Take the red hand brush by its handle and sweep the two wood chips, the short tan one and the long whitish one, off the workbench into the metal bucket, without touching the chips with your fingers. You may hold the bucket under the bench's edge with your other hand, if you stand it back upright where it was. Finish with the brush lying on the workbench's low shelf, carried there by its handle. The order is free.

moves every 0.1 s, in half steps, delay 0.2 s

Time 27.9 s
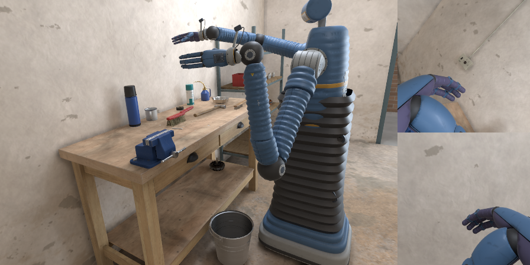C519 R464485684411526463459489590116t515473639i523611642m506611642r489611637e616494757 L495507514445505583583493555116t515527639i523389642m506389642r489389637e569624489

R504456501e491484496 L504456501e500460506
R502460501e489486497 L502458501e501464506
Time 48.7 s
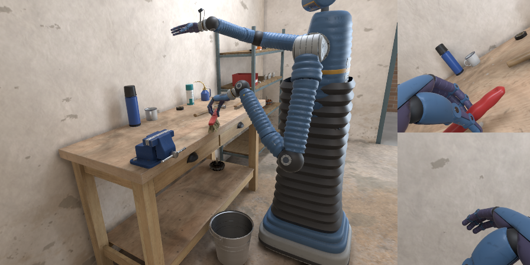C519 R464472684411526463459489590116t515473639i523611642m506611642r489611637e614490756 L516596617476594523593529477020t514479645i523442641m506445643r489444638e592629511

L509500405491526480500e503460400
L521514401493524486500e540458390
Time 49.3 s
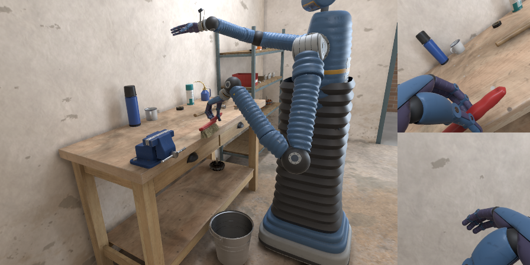C519 R464472684411526463459489590116t515473639i523611642m506611642r489611637e614490757 L518599588499598519587510452020t515479645i522442641m508445643r490443638e602616481

L514596465505504512500
L513604479507502518500
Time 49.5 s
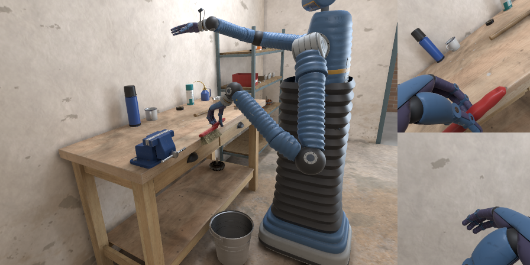C519 R464472684411526463459489590116t515473639i523611642m506611642r489611637e614490757 L521610580499598520584512447020t515479645i522442641m508445643r490443638e615614475

R504496502 L513608485509500520500
L511608487509500518500e611500512
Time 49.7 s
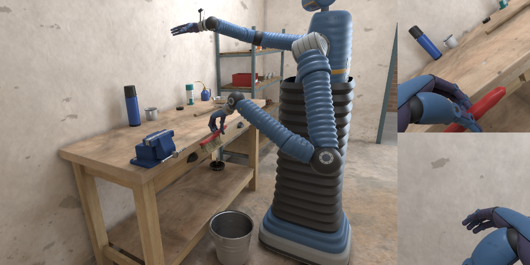C519 R464472684411526463459489590116t515473639i523611642m506611642r489611637e614490757 L521618578496597522583516447020t515479645i522442641m508445643r490443638e629614474

L509608489509500518500e591498515
L508608492509500516500e571496510
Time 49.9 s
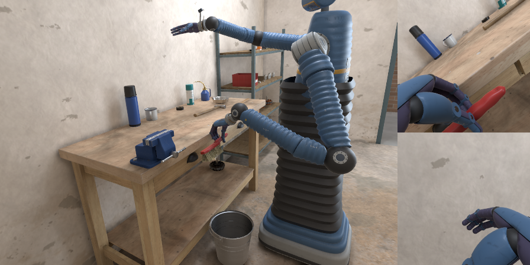C519 R464472684411526462459489590116t515473639i523611642m506611642r489611637e614490757 L522630576489596526582523447020t515478645i522442641m508444643r490443638e641614475

L508610494507500514500
L506610496507500514500
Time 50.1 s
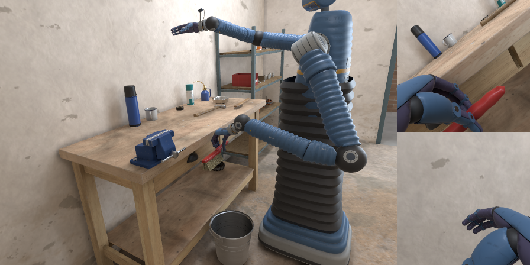C519 R464472684411526463459489590116t515473639i523611642m506611642r489611637e614490757 L522641575484594529580530448020t515478645i522442641m508444643r490443638e649613476

L506608498505500512500
L506608498505500510500
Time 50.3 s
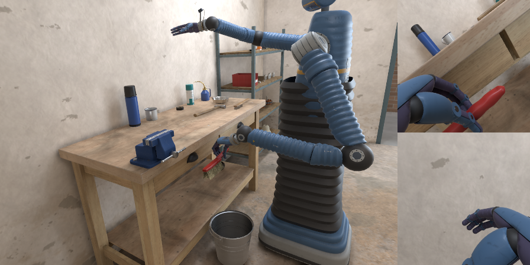C519 R464472684411526463459489590116t515473639i523611642m506611642r489611637e614490757 L523656575479592533578536449020t516478645i522442641m508444643r490443638e652613476

L504606500502500508500
L502606500502500506500
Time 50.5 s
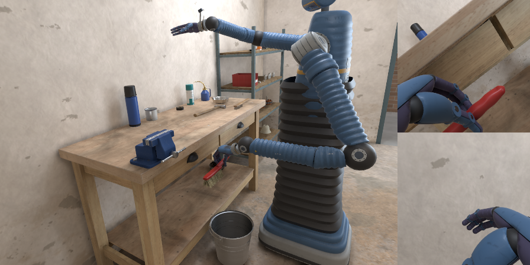C519 R464472684411526463459489590116t515473639i523611642m506611642r489611637e614490757 L523665575477591534577539450020t516478645i522442641m508444643r490443638e652612475

L500606502
L500608504500500504500
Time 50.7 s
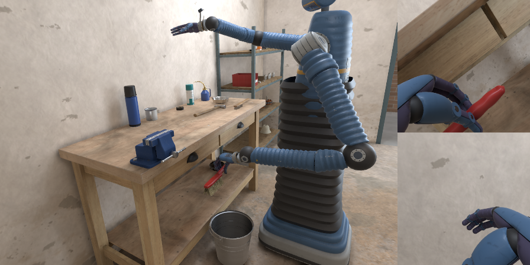C519 R464472684411526463459489590116t515473639i523611642m506611642r489611637e614490757 L523677575475590536576541450020t516478645i522442641m508444643r490443638e649612475

L498606506
L496606506500502504500
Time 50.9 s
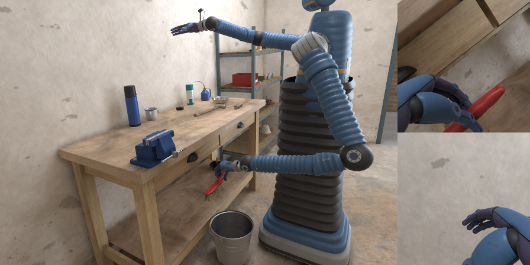C519 R464472684411526463459489590116t515473639i523611642m506611642r489611637e614490757 L523689575474589536576542451020t516478645i522442641m508444643r490443638e645613474

L489604511
L479602515
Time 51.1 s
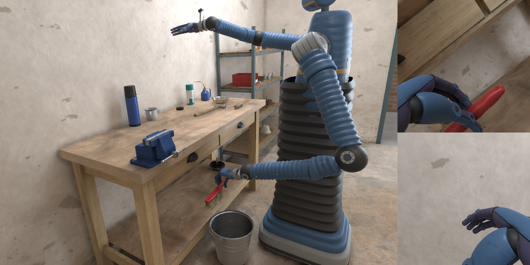C519 R464472684411526463459489590116t515473639i523611642m506611642r489611637e614490757 L522700576473589537576543451020t516478645i522442641m508445643r490443638e638614475

L465594526
L454586535500500502500
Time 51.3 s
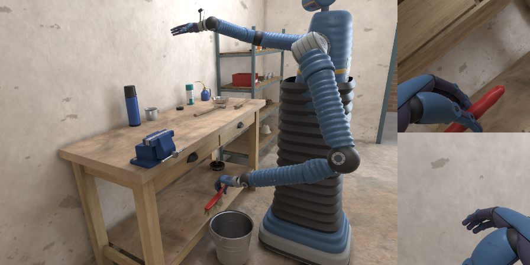C519 R464472684411526463459489590116t515473639i523611642m506611642r489611637e614490757 L520715578472588538575544451020t516478645i522442641m508444643r490444638e630616476

L440574543
L430564546
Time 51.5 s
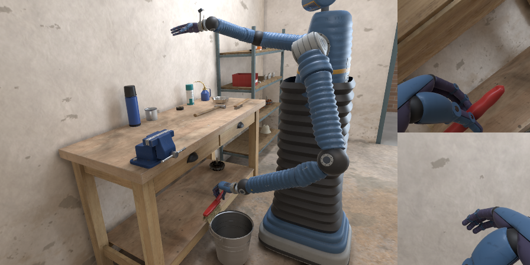C519 R464472684411526463459489590116t515473639i523611642m506611642r489611637e614490757 L515725581472588538575545451020t516478645i522442641m508445643r490444638e620619481

L423554552
L421546554
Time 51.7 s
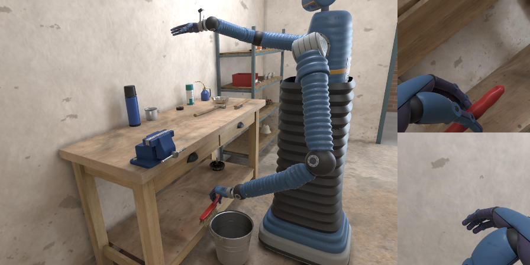C519 R464472684411526463459489590116t515473639i523611642m506611642r489611637e614490757 L510730585472588539574545451020t516478645i522441641m508445643r490444638e610622488

L419542556
L419542554
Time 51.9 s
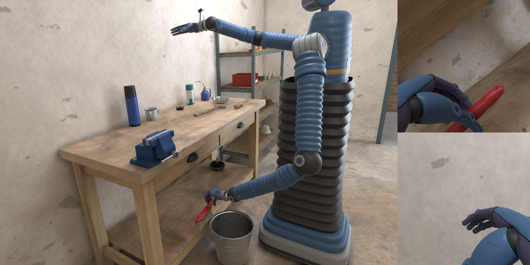C519 R464472684411526463459489590116t515473639i523611642m506611642r489611637e614490757 L499738592472588539574545451020t516478645i522441641m508445643r490444638e599624496

L427540550t498460495m497520488
R504496500 L440538541
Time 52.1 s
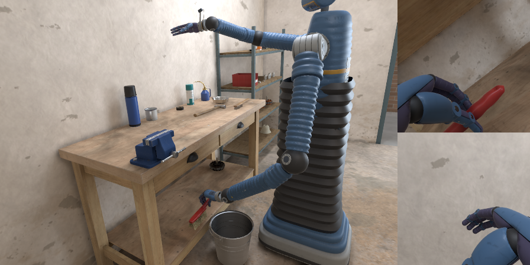C519 R464472684411526463459489590116t515473639i523611642m506611642r489611637e614490757 L493742596472588539575545451020t516478645i522441641m508445643r490444638e589625505

L457532528
L471522520
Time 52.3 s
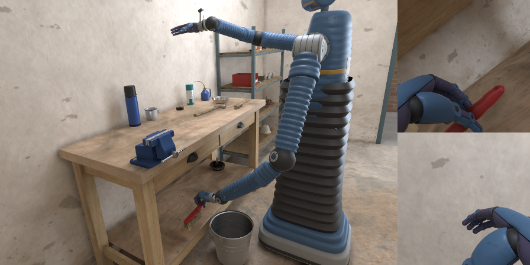C519 R463472684411526463459489590116t515473639i523611642m506611642r489611637e614490757 L484748602472588539574545451020t516478645i522441642m504445643r490445637e580626514

L486510509
hold
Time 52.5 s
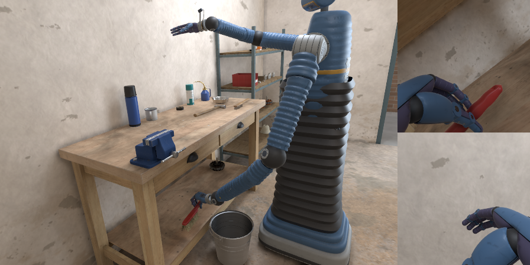C519 R463473684411526463459489590116t515473639i523611642m506611642r489611637e614490757 L481750604472588539575545451020t516478645i522441642m503445643r490445637e576626520

L502496500
Lt497460495m502520489
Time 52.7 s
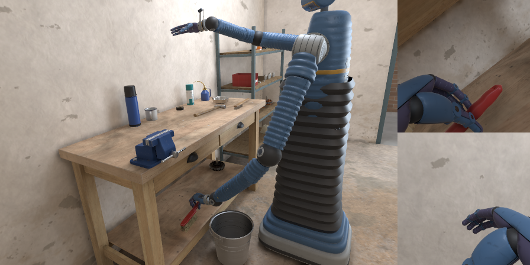C519 R464472684411526463459489590116t515473639i523611642m506611642r489611637e614490757 L479752605472588538575545451020t516478645i522441642m503445643r490445637e575626521

L500494500498500502500
L502502500
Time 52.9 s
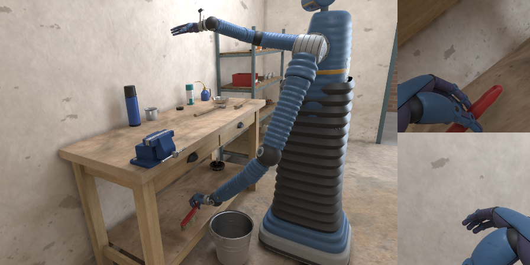C519 R464472684411526463459489590116t515473639i523611642m506611642r489611637e614490757 L479752605472588538575545451020t516478645i522441642m503445643r490445637e575626521

L502516500t496460494
L502526500
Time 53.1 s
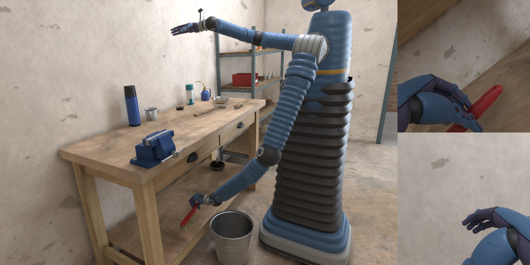C519 R464472684411526463459489590116t515473639i523611642m506611642r489611637e614490757 L479752605472588538574545451019t516478646i522441641m505445643r490445637e575626522

L500526500
L502518498
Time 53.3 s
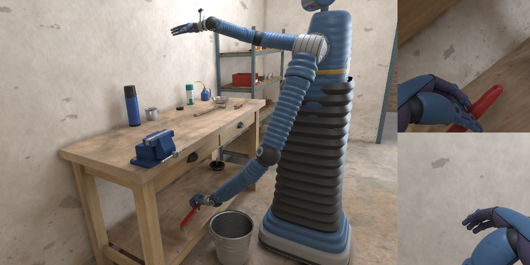C519 R464472684411526463459489590116t515473639i523611642m506611642r489611637e614490757 L480755605472588538574545451019t516478646i522441641m505445643r490445637e573626526

hold
hold
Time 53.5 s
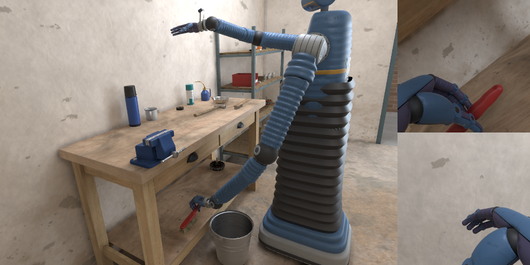C519 R463472684411526463459489590116t515473639i523611642m506611642r489611637e614490757 L479758605472588538574545451019t516478646i522442641m505445643r490445637e572626530

hold
Lt495460493r500508496
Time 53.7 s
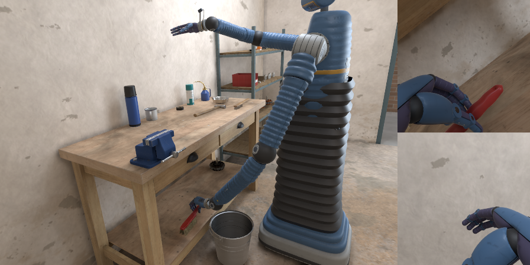C519 R464472684411526463459489590116t515473639i523611642m506611642r489611637e614490757 L480758605472588538574545451019t516478646i522442641m505445643r490445637e572626530

hold
L498496502
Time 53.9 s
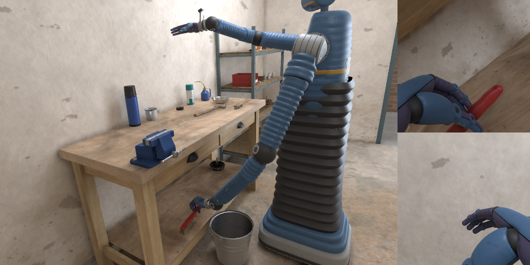C519 R464472684411526463459489590116t515473639i523611642m506611642r489611637e614490757 L480758604472588538574545451020t516478646i522442641m505445643r490445637e572626530

hold
hold
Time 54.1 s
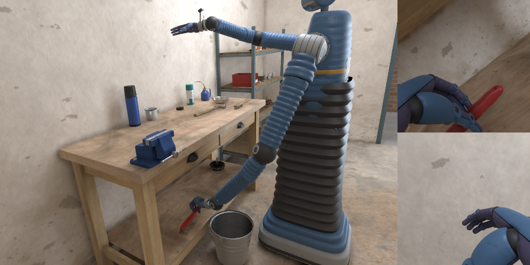C519 R464472684411526463459489590116t515473639i523611642m506611642r489611637e614490757 L480758604472588538574545451020t515478645i522441641m505445643r489444638e572626530

L502494498
hold
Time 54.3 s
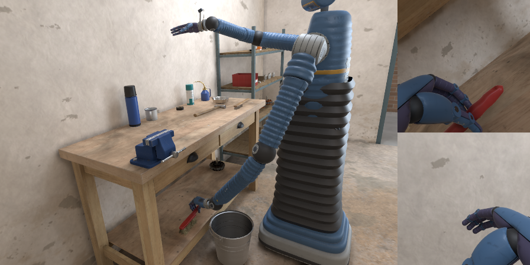C519 R464472684411526463459489590116t515473639i523611642m506611642r489611637e614490757 L479759605472588538574545451020t515478645i522441641m505445643r489444638e572626531

hold
L500496500500500502500t497480499i499507498m500511495r501505498
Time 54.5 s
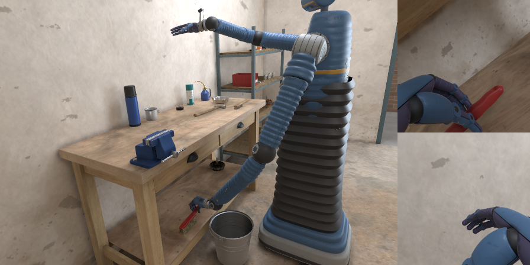C519 R464472684411526463459489590116t515473639i523611642m506611642r489611637e614490757 L479758605472588538574545451020t515478645i522441641m505445643r489444638e572626530

Lt499500500i500501500m500501500r500501500
L502494500t500501500i500499500m500499500r500499500
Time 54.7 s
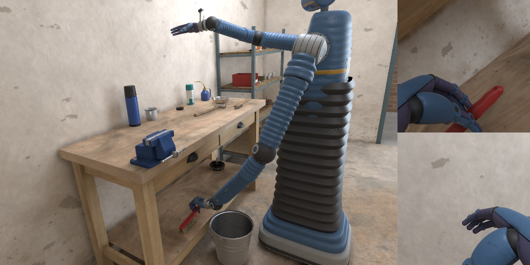C519 R464472684411526463459489590116t515473639i523611642m506611642r489611637e614490757 L479759605471588539574546451021t515478645i522441642m505445643r489444638e572626531

hold
Lt500499500i500499499m500499499r500499499
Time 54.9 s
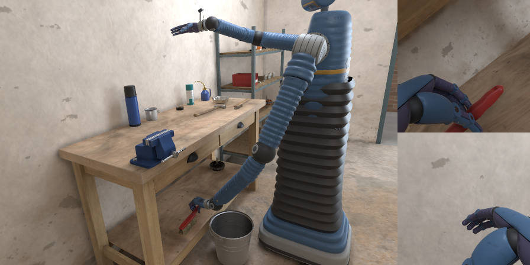C519 R464472684411526463459489590116t515473639i523611642m506611642r489611637e614490757 L479759605471588539574546451024t515481645i522440642m505444644r489443638e572626531

Lt500499500r500499499
Lt500504500i500495500m500495499r500495500
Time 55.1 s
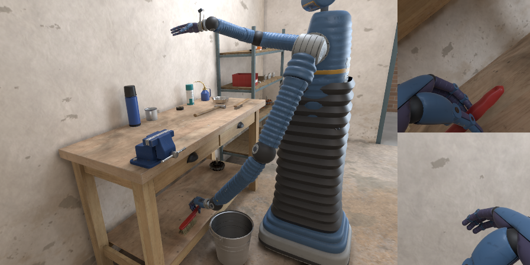C519 R464472684411526463459489590116t515473639i523611642m506611642r489611637e614490757 L479758605471588538574546451025t515481645i522439642m505442644r489442638e572626531

Lt500509500i500490501m500488499r500492499
Lt500511499i501489501m500486499r500487500
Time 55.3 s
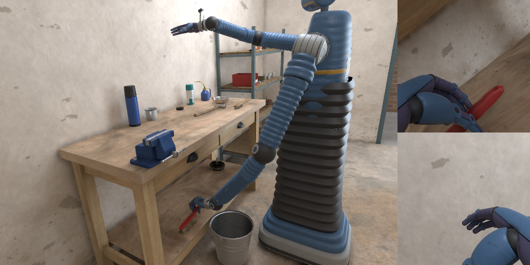C519 R464472684411526463459489590116t515473639i523611642m506611642r489611637e614490757 L479758605471588538574546451026t515481645i522439641m505442643r489441637e572626531

Lt500505499i501495500m500492499r500491500
Lt500500499
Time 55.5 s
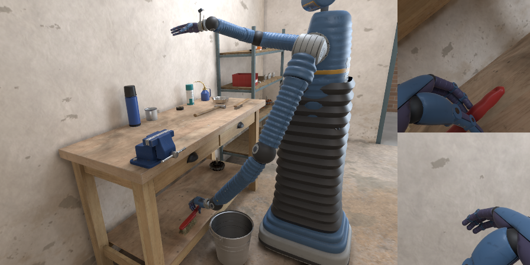C519 R464472684411526463459489590116t515473639i523611642m506611642r489611637e614490757 L479758605471588538574546451040t515487645i522432642m505434643r489436637e572626531

Lt500497500i500501500
hold
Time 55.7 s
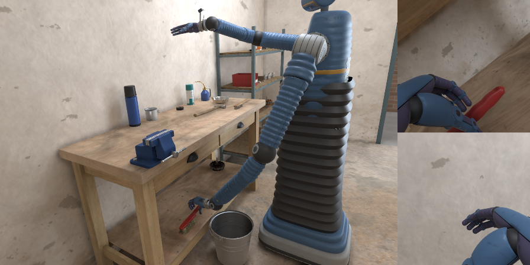C519 R464472684411526463459489590116t515473639i523611642m506611642r489611637e614490757 L479758605471588538574546451048t515491644i523428642m505429642r489429637e572626531

hold
L506486496t500503500i500497500m500497500r500497500
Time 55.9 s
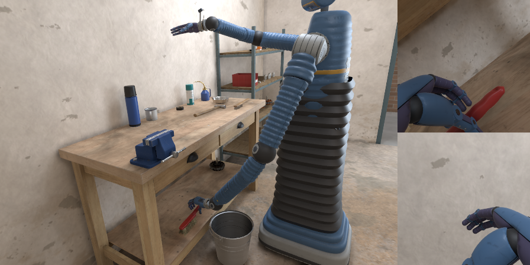C519 R464472684411526463459489590116t515473639i523611642m506611642r489611637e614490757 L479758605471588538574546451044t515488644i523429642m505429642r489428637e572626531

L511466487e509494449
L519448479500500498500t500503500i500497500r500497500e524492419
